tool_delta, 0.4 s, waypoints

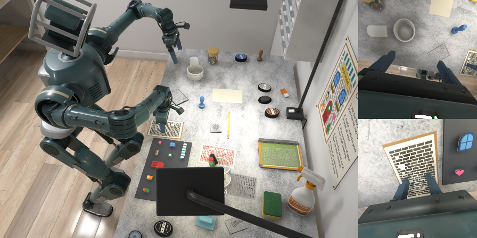R -88 1069 948, -1 100 0, -14 -1 -99, 44. L -21 903 1285, 26 96 -5, -17 0 -98, 110. Base. Camera 1086, -1 73 68, 100 2 0

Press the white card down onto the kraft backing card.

R476500504500500500500 L500500499500500500500 B500500500
